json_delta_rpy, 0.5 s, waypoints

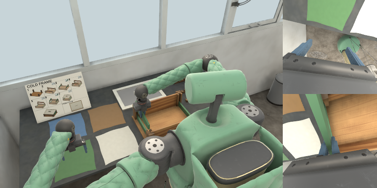R 599 88 142, 0 0 -100, 0 -100 0, 12. L 395 570 232, 0 0 -100, 0 -100 0, 110. Base. Camera -419 497 1235, 72 -29 -63, -39 -92 -3

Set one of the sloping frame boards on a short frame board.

{"right": {"position": {"x": 0.1, "y": -0.5, "z": -7.3}, "rotation": {"roll": 0.0, "pitch": -0.1, "yaw": 0.0}, "grip": 0.00}, "left": {"position": {"x": -0.2, "y": 0.1, "z": 0.0}}}
